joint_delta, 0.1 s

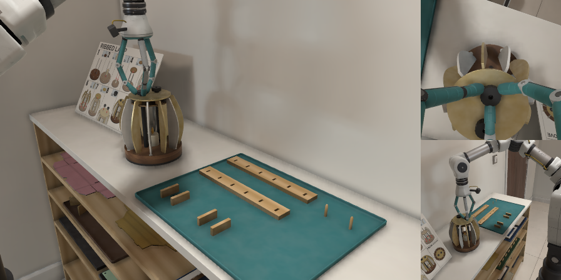R joints 127 0 -120 78 -49 73 161, 489 150 204, 0 0 -100, 16 99 0, 21, tips 0 -16 199, 14 8 199, -16 8 199. Torso joints 341. Base. Camera 59 -778 478, 54 75 -39, 81 -58 -1

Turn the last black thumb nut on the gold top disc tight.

R496506507505491498466502t500499500i501501500m499501500 B500500500
